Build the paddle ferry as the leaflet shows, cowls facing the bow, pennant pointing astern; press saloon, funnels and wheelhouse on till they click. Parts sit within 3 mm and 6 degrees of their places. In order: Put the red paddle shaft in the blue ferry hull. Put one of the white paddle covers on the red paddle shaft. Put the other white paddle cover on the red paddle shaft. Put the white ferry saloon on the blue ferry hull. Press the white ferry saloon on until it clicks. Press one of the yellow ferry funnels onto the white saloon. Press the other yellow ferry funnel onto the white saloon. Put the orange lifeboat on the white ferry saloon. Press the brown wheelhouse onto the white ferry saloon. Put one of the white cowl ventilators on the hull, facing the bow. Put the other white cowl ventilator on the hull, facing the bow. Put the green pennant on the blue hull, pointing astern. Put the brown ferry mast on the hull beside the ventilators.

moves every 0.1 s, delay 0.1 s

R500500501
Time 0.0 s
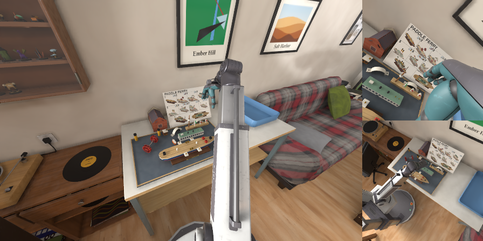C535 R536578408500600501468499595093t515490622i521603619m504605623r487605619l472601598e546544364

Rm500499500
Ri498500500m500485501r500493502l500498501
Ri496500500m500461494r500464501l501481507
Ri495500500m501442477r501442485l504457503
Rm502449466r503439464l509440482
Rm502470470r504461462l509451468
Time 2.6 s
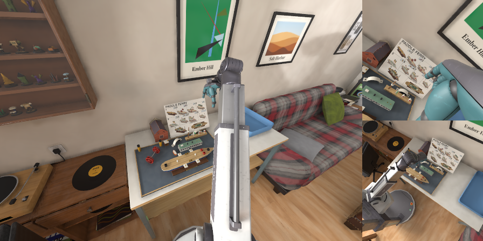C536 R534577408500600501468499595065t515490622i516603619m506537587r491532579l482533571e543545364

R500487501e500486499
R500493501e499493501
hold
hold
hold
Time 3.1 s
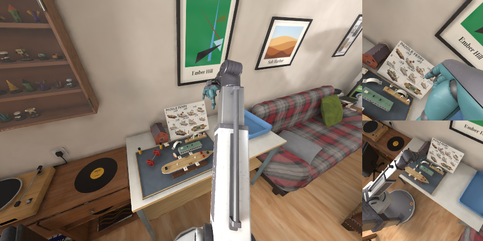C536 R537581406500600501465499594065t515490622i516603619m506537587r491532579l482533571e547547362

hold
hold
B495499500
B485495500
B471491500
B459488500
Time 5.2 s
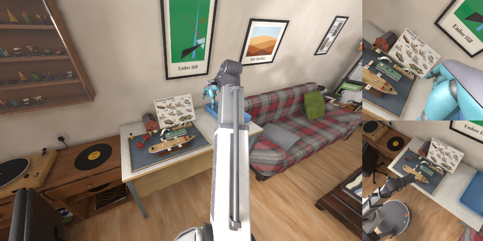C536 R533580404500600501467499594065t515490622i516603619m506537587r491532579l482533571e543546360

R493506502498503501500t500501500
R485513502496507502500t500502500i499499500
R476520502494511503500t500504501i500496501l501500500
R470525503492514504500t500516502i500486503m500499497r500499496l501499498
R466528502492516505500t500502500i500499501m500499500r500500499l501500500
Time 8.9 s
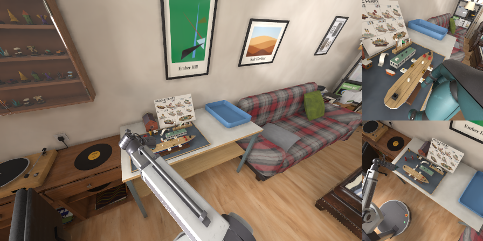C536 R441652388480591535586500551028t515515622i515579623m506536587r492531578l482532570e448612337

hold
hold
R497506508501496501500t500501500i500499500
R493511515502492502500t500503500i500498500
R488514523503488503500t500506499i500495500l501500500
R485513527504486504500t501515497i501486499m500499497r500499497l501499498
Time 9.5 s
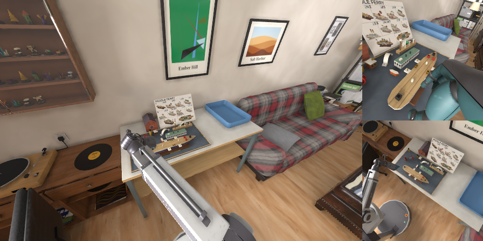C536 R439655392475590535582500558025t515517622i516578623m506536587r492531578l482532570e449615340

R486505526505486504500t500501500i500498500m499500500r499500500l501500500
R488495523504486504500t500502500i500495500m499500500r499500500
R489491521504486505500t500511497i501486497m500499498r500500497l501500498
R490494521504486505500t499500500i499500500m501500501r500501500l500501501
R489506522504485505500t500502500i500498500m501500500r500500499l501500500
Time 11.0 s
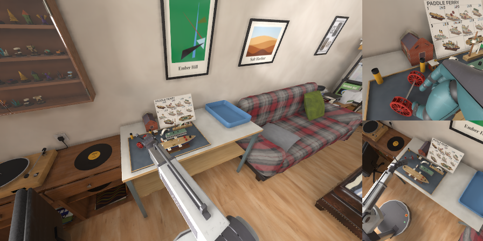C536 R422679428440577522533500594002t516533620i516565622m506536586r491531577l482532569e460641369

Rr500500501
R500501501l500500501
R494504501500499501500
R488509502
R485513503
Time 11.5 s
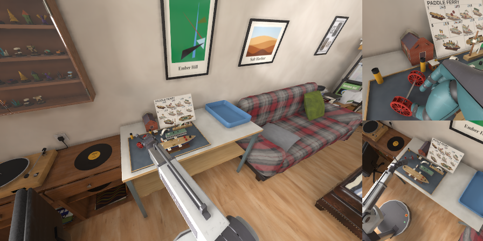C536 R420680428439576521533500594011t515527622i515569623m506536587r491531579l482532571e458643370

R483514504499499500500
R483513505
R486512505
R490510504
R492508503
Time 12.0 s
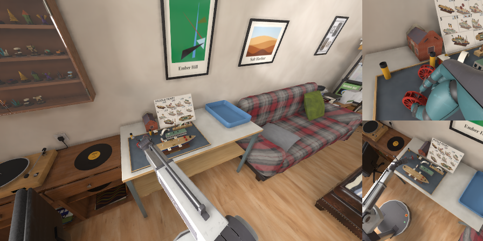C536 R412687430439577520532501595011t515526622i515569623m506536587r491531579l482532571e451649373

R496504502
hold
R501499501
Rt500504500i501495500
Rt500506500i501494499
Ri501494499
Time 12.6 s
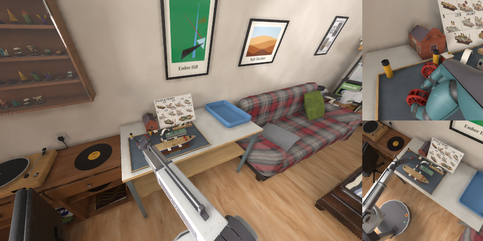C536 R410689431439577520532501595008t515528622i515567623m506536587r491531579l482532571e450650374

Rt500505500
Rt500505500i500501500
hold
Rt500499500i500502501
hold
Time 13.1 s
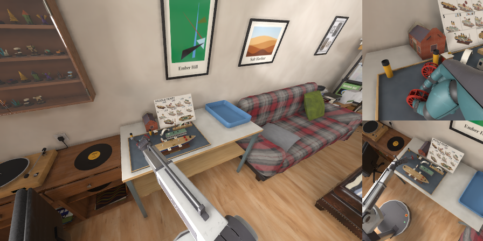C536 R410689431439577520532501595001t515535622i516564622m506536587r491531579l482532571e450650374

hold
Ri500497500
Ri500496499
Ri500495499
hold
Rt500502499i499505501
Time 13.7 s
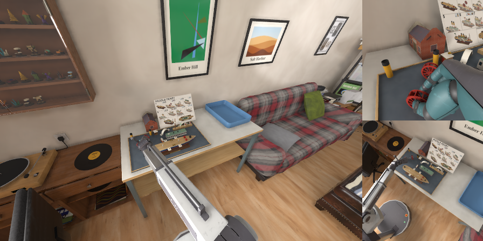C536 R410689431439577520532501595002t515532622i516561622m506536587r491531579l482532571e450650374

Rt501507498i500501500m500500498r500500498l501500499
Rt501511496i501495499m500498496r500499496l501499496
Rt501512496i501491498m500498496l502499496
Ri501491498m500498496r500499496l502499496
Rm500498496r500499496l502500496
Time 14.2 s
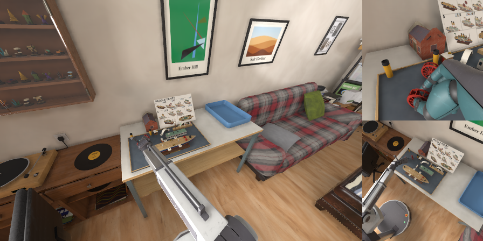C536 R410689431439577520532501595000t515537621i516563622m506534583r492530575l483531566e450650374

Rt501508497m500498496r500499496l501499496
Rm500499496r500499496l501499496
Rm500499496r500499496l501499496
Rm500499496r500499496
R501495501m500499496r500499496l500500498
R501485501m500499496r500499496l500501498
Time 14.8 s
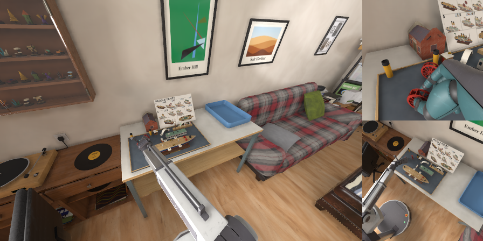C536 R410688431439577520532500595000t515537621i516563622m507532576r492528569l484530559e450649374

R505475500500499500500
R512468499500497500500m500500497r500500496l500501499
R522464498500495500500
R533466497500492500500
R540468496501490501500m500501498r500501498
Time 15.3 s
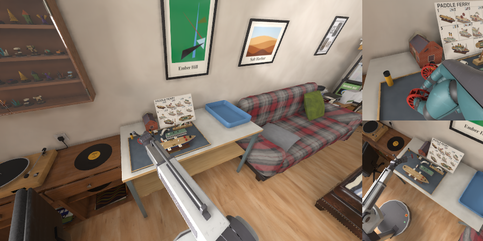C536 R419672429438577516525500597000t516537621i516563622m507532572r492528565l483531557e460635373

R543470496501490501500
R543476496500490500500
R541485496500489500500
R539492496500488500500
R538497496500488500500
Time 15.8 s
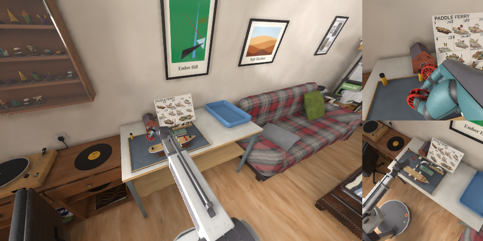C536 R438659420435576503504500600000t516537621i516563622m507533570r492529565l483531557e482625368

R537500496500488500500
R537501496500487500500
R538501496500487501500
R539502496500488501500
R542504496500488500500
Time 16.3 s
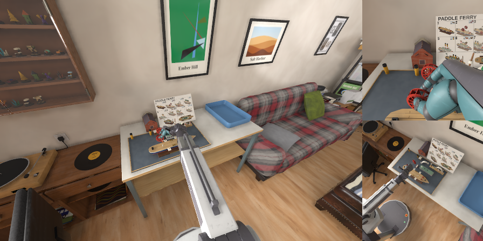C536 R461661422436576489483499598000t516537621i516563622m507533570r492529565l483531557e506627377

R546507495500488500500
R547510495500488500500
R545511495500489500500
R535513496500492500500
R520515498
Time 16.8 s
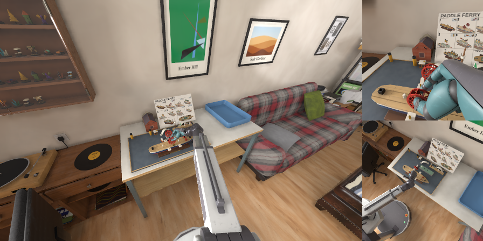C536 R481665414439576477463498593000t516537621i516563622m507533570r492529565l483531557e525630376

R508513500500498499500
hold
hold
hold
hold
hold
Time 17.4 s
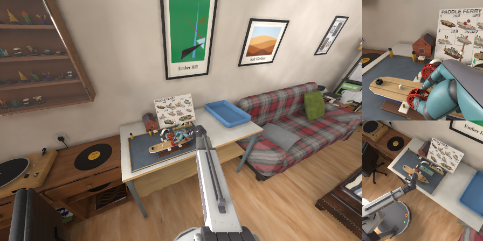C536 R483668414440576476461498592000t516537621i516563622m507533570r492529565l483531557e527632376

R499501500
hold
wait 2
R500503501502500501500
R499506501505500502500
R499510501505500502500
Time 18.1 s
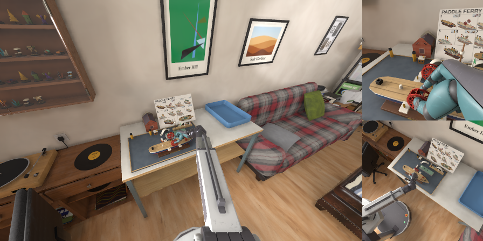C536 R482669413439576477461497592000t516537621i516563622m507533570r492529565l483531557e527633376

R500512500503499502500t500507498i502490498r500500498l501500500
R500513501
R500512501
Rt500509497
R500502500
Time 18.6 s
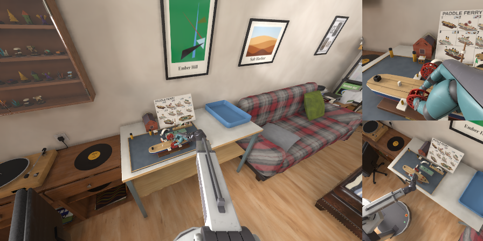C536 R482675414437575480461491592000t516536621i516563622m507533570r493529564l483531556e527640375

hold
hold
R501501501500501500500
R501501502498502499500
R501502502497502499500
R501503501
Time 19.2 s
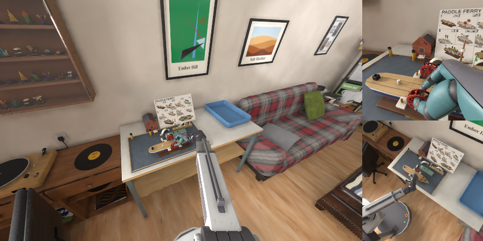C536 R482675414438576480462493592000t515537621i516563622m507533570r493529564l483531556e527640375

R500505500
R500505501
R500505501
R500505501
R500505501
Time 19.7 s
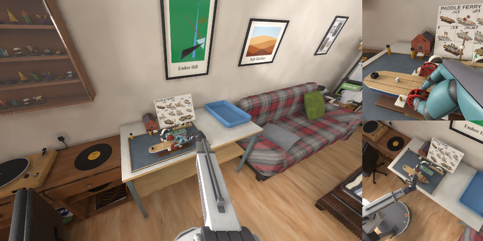C536 R482678414438576480463494593000t515537621i516563622m507533570r493529564l483531556e527642375

R500505501
R500504500
hold
Rt502509497i501490497
hold
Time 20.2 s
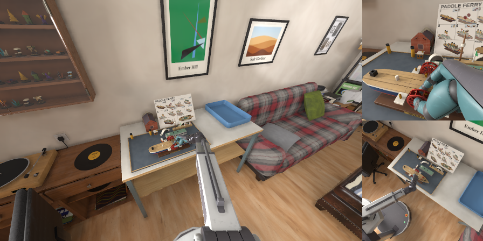C536 R482680414438576480463494593000t515537621i516563622m507533570r493529564l483531556e527643375

hold
Rt500505498i500495499r500500499
Rt499500500i500500501r500500499
Rr499500500
R501501501t500499500i501500500r499500500
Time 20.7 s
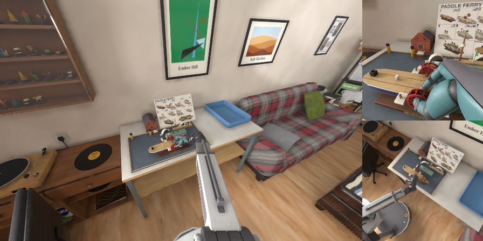C536 R482679414438576480463494593000t516536621i516564623m507533570r493529564l483531556e527643375

Rt500499500r500500499
Rr500500499
hold
R501498501
R505489503
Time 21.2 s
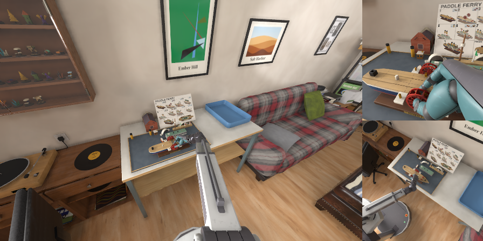C536 R483680414438576480463494593000t516535621i517565623m507533570r492529564l483531556e527643375

R508481506500500499500t500501500
R504478512502499495500t500500499i500500499
R497481517504497491500t500501500i500499499
R488490522506496487500t500495500i499502500m500501506r500500503l500500506
R481499524507495484500m500501510r499501509l500500505
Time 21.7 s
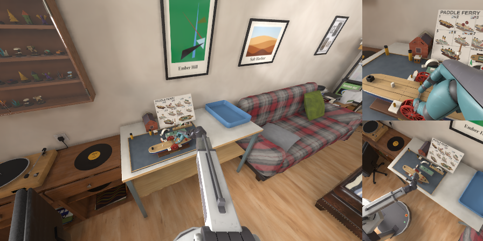C536 R484671419446582481460494591000t516535621i517564622m507533570r492529564l483531556e524632381

R478503524507495483500t500494501i499505501m500500509l499501509
R478502523508495483500t499495500m500502508l500500505
R479500521509495483500m500503505r500501503l500500504
R480498520509495484500t500498500m500503505r500501503l500501502
R483497517508495486500m499501504r500501503l500501502
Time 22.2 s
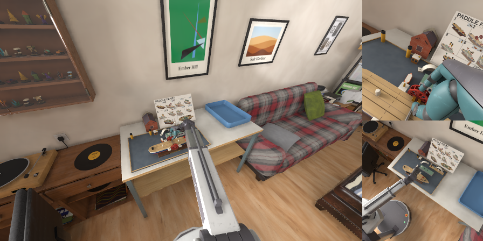C536 R476674437475596491450496587010t515527621i515569623m507536583r492530574l483531565e508628395

R485497515508495487500t500499501r500501503l500501502
R485497515508495487500l500501505
R484498516509495486500t500499500m500500501
R484500516510495485500
R483502515511494485500l500500501
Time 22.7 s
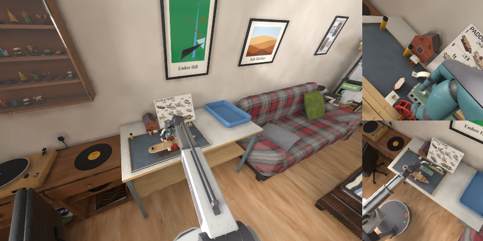C536 R469672446501600505442497581011t515526622i515569623m506536587r492531578l482532570e492625399

R483504516512494486500t500499500i499501500
R484506516512494486500
R483508517512494486500t500499500i500502500
R481509519512494486500i500501500
R480511521512494486500t500498500i500501500
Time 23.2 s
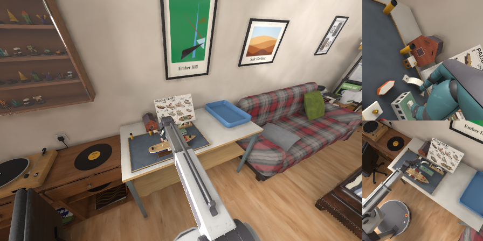C536 R461675455526593527432498574013t515525622i515570623m506536587r492531578l482532570e476630401

R479512522513495487500t500499500
R478513522513494487500t500499500i500502500
R480512521512494488500
R485511517509496491500i500501500
R490507512506497495500
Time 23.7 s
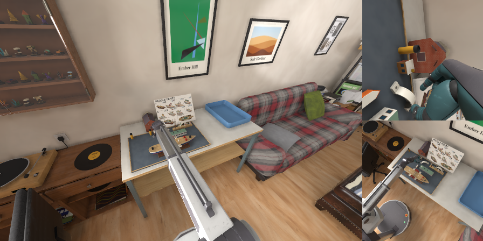C536 R450681467543576549425500566015t515524622i515572623m506536587r492531578l482532570e462640405

R496503506
R500501502501500499500
R501500500
hold
R502501501
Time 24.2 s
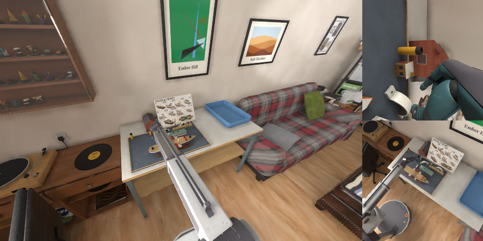C536 R448682470545573552424500565015t515524622i515572623m506536587r492531578l482532570e460642405

R506505506
R510509510
R513512513499500501500
R513514514
R513514514
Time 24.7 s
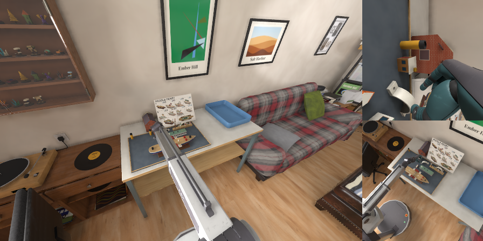C536 R452686474544573552424500565015t515524622i515572623m506536587r492531578l482532570e464646410

R511513512
R508510509
R506506507
R504503504
hold
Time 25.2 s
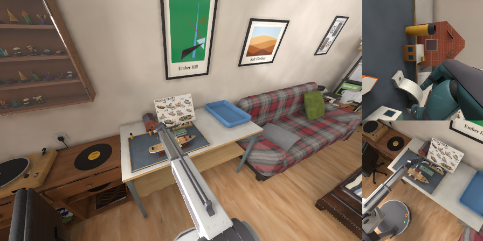C536 R457691479544573552424500565015t515524622i515572623m506536587r492531578l482532570e468650414

hold
Rt500502500i500497500
Rt500505500i500494500
Ri500494499
Rt500504500i500494499
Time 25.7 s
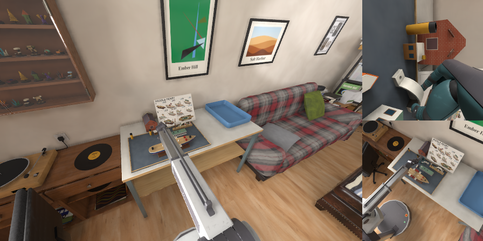C536 R457692479544573552424500565009t515528622i515567623m506536587r492531578l482532570e468650414

Rt500504500
Rt500501500i500502500
Rt501504499i500501500m500500499r500500499
Rt501508497i501495499m500498496r500499496l501499497
hold
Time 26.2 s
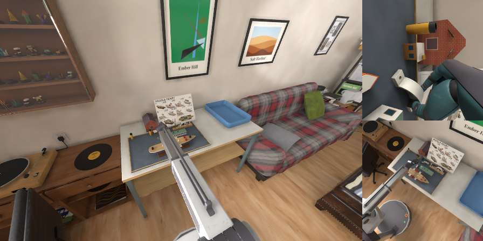C536 R457692479544573552424500565006t515530622i515566622m506536587r492531578l482532570e468650414

Ri501493499m500498496r500499496l502499496
Rm501498496r500499496l502499496
Rt500502500i500499500m501498496r500499496l502500496
Ri500499500m500499496r500499496l501499496
Rt499495502i499508501m499503506r499502505l498502507
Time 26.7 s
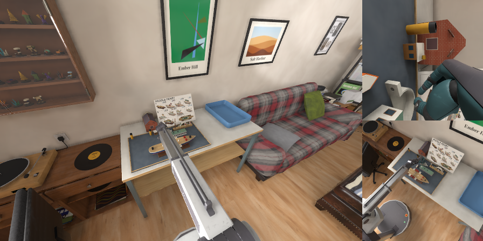C536 R457692479544573552424500565000t516537620i516560622m507533580r492529572l484531563e468650414

Rt499499502i499505501l498502508
Rt499501502
Ri500501500
Rt500504500i500498500
Rt500505500
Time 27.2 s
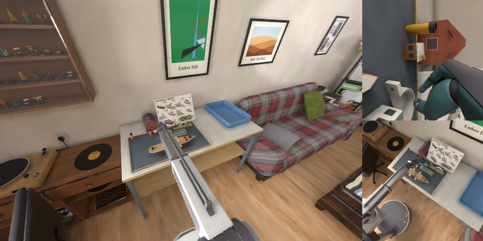C536 R457692479544573552424500565000t515537622i516565622m506536587r491532579l482532570e468650414

Ri500499500
Rt500504500i500498500
Rt500504500i501496499
Ri501495499
Rt500504499
Ri499504501
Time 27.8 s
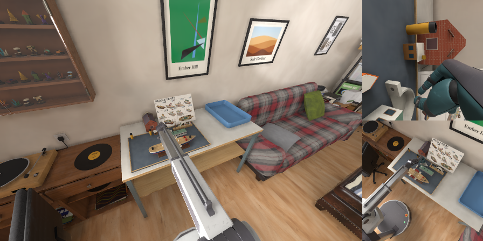C536 R457692479544573552424500565000t515540623i516559622m506537587r491532579l482532570e468650414

hold
Ri499503500
Ri500497499
Ri500499500
Ri499503501
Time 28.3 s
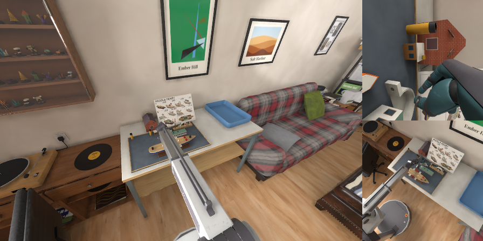C536 R457692479544573552424500565000t516541623i516561622m506537587r491532579l482532570e468650414

Rt499501500
Ri500499500
Ri501496499
Ri501495499
Rt500502499
Ri499504501
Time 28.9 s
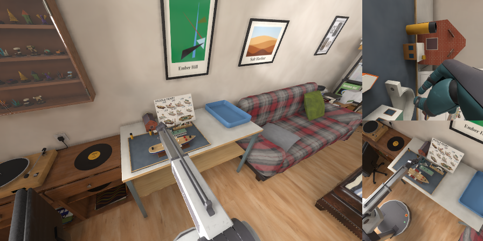C536 R457692479544573552424500565000t515540623i516559622m506537587r491532579l482532570e468650414

hold
Ri499503501
Ri500498499
Ri501496499
Ri500499500
R501500501499501501500t499491499i499503501
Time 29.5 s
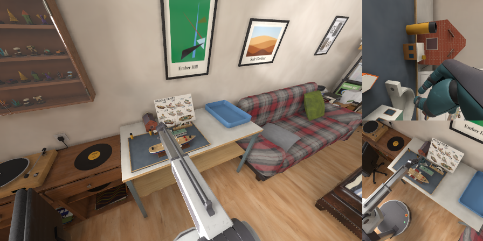C536 R457692479544573552424500565000t516540623i516560622m506537587r491532579l482532570e468650414

R501501501498504502500t499490499i499505501
R500502502496508504500
R500504503494512506500
R500506504494512506500
R501510504496509504500
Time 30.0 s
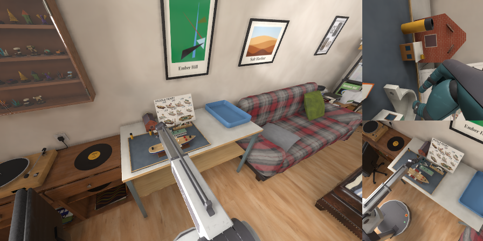C536 R457693479545580541433499575005t515531622i515565623m506536587r491532579l482532570e465649418

R502510503498505502500
hold
hold
R500500500t500501501i500499500
Rt501505500i501495499
hold
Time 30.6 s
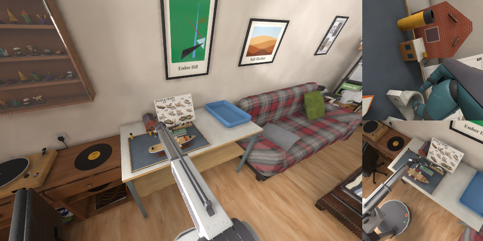C536 R457696480545582536438500579005t514531622i515565623m506536587r491532579l482532570e464651420

Rt500505500i500497500
Rt500504500i499503500
Rt500503500
Rt500504500i500499500
Rt500504500i501496499
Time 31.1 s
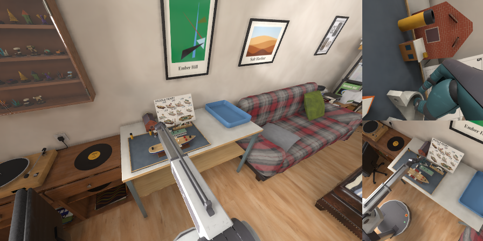C536 R457696480545582536438500579000t515537622i516563622m506536587r491532579l482532570e464651419

Rt500504500i501495499
Rt500505500
Ri499504501
hold
Ri499503501
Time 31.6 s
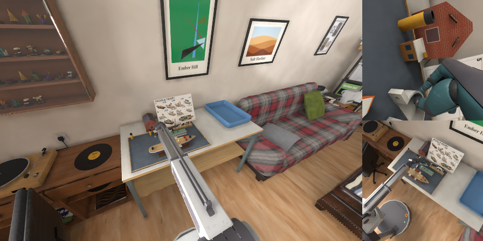C536 R457696480545582536438500579000t516540623i516562622m506537587r491532579l482532570e464651420

Ri500497500
Ri501496499
Ri501495499
hold
Ri499504501
Ri499503501
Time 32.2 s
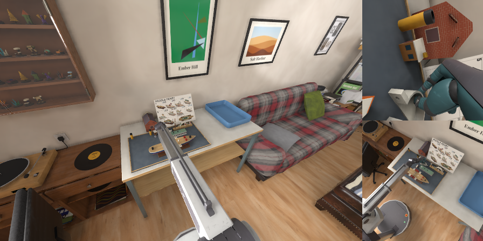C536 R457696480545582536438500579000t516540623i517558621m506537587r491532579l482532570e464651420

Ri500499500
hold
Ri501496499
Ri501496499
hold
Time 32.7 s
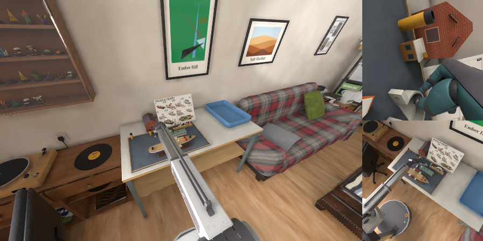C536 R457696480545582536438500579000t516540623i517558621m506537587r491532579l482532570e464651420

Rt500506497i499500500
Rt501512494i501494498m501498497r500499496l501500498
Rt501512495i501493498m501498496l502499496
Ri501492498m501498496r500499496
R501499501t500510496m500498496r500499496l502499496
